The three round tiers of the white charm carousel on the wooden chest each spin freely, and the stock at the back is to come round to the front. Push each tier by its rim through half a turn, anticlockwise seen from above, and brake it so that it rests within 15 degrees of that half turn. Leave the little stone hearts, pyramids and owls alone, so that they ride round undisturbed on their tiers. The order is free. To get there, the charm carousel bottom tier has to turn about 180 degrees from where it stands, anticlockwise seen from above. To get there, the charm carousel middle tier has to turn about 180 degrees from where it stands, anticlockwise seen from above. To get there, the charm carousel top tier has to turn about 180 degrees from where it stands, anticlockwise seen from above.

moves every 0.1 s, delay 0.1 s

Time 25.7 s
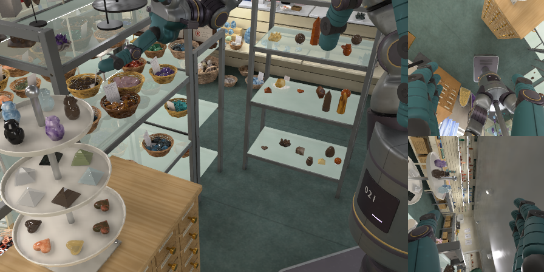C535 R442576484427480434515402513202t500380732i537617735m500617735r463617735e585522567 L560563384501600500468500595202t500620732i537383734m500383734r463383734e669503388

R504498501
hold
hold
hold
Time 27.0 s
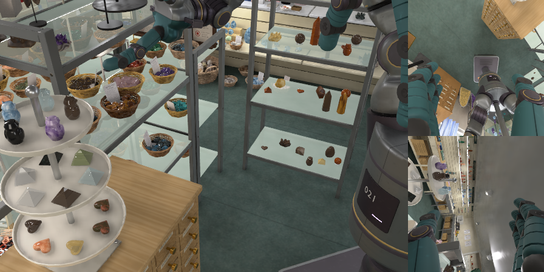C535 R443576484428480434515402514202t500380732i537617735m500617735r463617735e587521568 L560563384500600500468500595202t500620732i537383734m500383734r463383734e669503388

hold
hold
hold
hold
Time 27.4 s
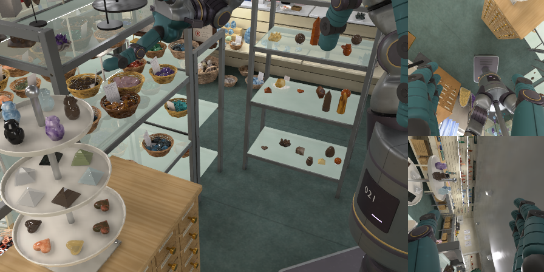C535 R443576484428480433515402514202t500380732i537617735m500617735r463617735e587521568 L560563384500600500468500595202t500620732i537383734m500383734r463383734e669503388

hold
hold
hold
hold
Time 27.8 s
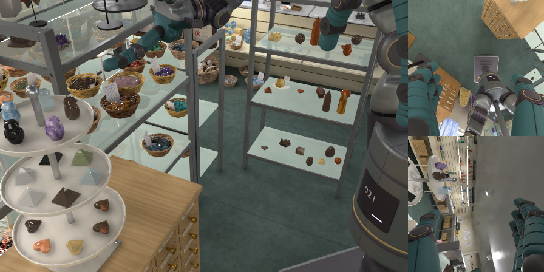C535 R443576484428480433515402514202t500380732i537617735m500617735r463617735e587521568 L560563384500600500468500595202t500620732i537383734m500383734r463383734e669503388

done
